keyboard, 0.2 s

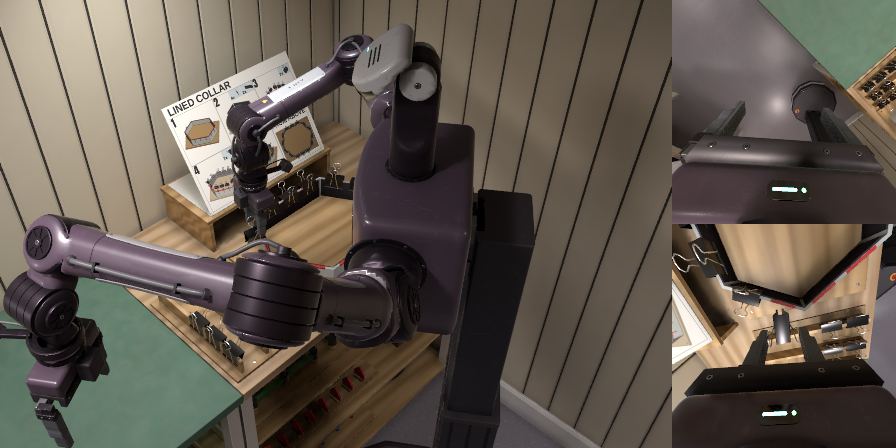R -195 1129 1270, -3 100 3, 59 4 -81, 44. L -357 845 571, 0 100 0, 17 0 99, 110. Base. Camera 1313, 0 67 75, 100 0 0

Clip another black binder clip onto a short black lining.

R> d13 f2 w7 i3 q19 j3 x21
